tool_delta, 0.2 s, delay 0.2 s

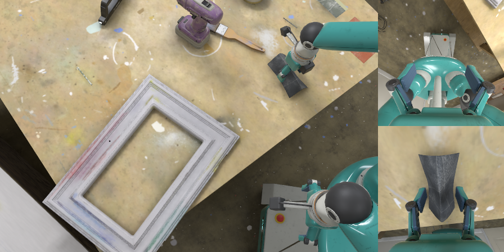R 344 1131 525, 0 100 0, 88 0 48, 60. L 272 873 62, 0 100 0, 15 0 99, 96. Camera 1164, 1 96 29, 100 -1 0

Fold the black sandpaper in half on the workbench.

R508500500500500500501 L500500500
